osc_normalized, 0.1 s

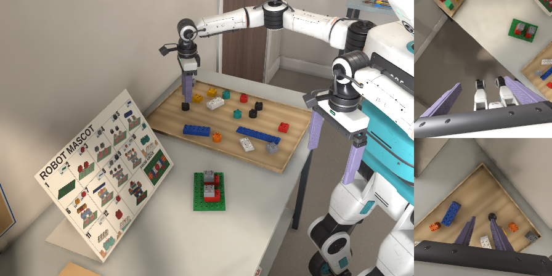R 467 -618 90, 4 0 -100, -20 -98 -1, 44. L 368 60 277, 0 0 -100, 0 -100 0, 128. Base. Camera 977 673 1001, -32 -71 -63, -91 42 0

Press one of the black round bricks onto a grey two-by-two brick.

[-0.015, -0.063, -0.044, 0.002, 0.016, 0.009, 0.31, 0.000, 0.000, 0.000, 0.000, 0.000, 0.000, -1.00, 0.000, 0.000, 0.000]
